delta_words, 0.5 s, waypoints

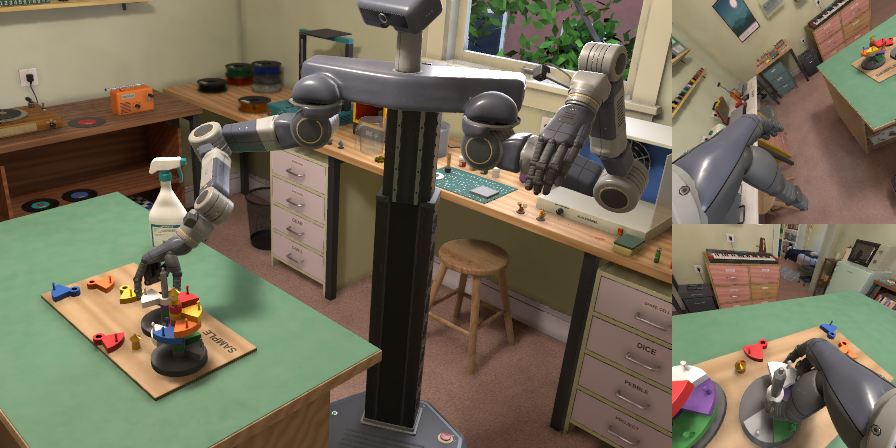R -378 800 1327, -2 89 -46, -100 0 5, 40, tips 16 10 124, 15 85 125, 6 45 62, -10 43 56, -22 41 51. L 403 448 1196, -6 100 0, 63 4 77, 96, tips 15 12 123, 21 -106 124, 4 -106 125, -13 -107 122, -28 -104 102. Base. Camera 885, 1 42 91, 100 -3 0

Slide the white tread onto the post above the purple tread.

R down 1 open 8t500493500i500507500m500500502r500500501l501499501 L right 0 tipaway 0 B500500500
